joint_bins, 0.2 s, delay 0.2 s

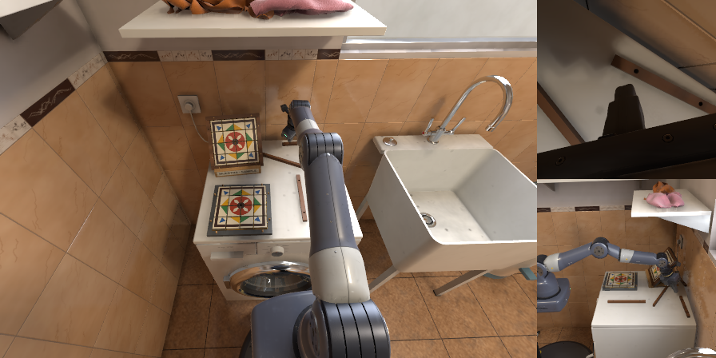R joints 4 77 21 3 58 -50, 828 -47 69, 41 2 -91, 64 -72 27, 0. Torso joints 538. Base. Camera 20 145 711, 66 -7 -75, -11 -99 0

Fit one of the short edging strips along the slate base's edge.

127 137 119 125 125 135 0 128 128 128 128
